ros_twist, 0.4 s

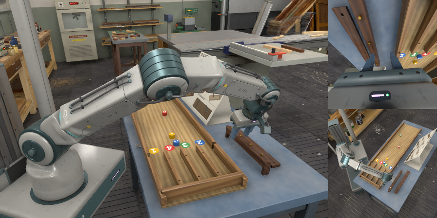R 566 373 952, -24 35 -90, -83 -56 0, 44. Base. Camera 559 -444 1419, -30 86 -42, 95 32 -3

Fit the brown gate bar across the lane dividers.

twist: {linear: {x: 0.050, y: 0.047, z: -0.001}, angular: {x: 0.01, y: 0.02, z: 0.01}}
gripper: {position: 0.044}
cmd_vel: {linear: {x: 0.000, y: 0.000}, angular: {z: 0.000}}
